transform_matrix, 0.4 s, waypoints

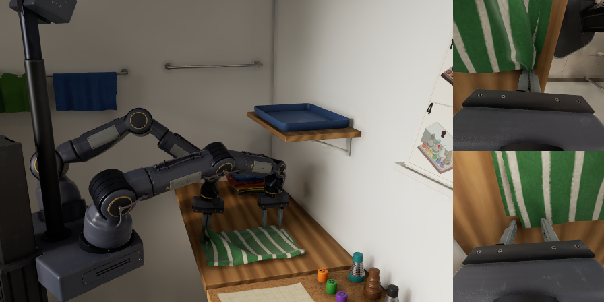R 679 -292 18, -1 1 -100, -84 55 2, 51. L 460 -150 26, -12 7 -99, -83 54 14, 2. Base. Camera -507 -1202 729, 69 67 -27, 69 -72 -1
right matrix: -0.547 -0.837 -0.014 0.679 -0.837 0.547 0.008 -0.292 0.001 0.016 -1.000 0.018; gripper: 0.051
left matrix: -0.544 -0.831 -0.118 0.460 -0.839 0.539 0.074 -0.150 0.002 0.139 -0.990 0.026; gripper: 0.002
base: 0.000 0.000 0.000

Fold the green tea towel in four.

right matrix: -0.547 -0.837 -0.012 0.679 -0.837 0.547 0.008 -0.292 0.000 0.015 -1.000 0.016
left matrix: -0.544 -0.831 -0.119 0.460 -0.839 0.539 0.072 -0.150 0.004 0.139 -0.990 0.026; gripper: 0.000
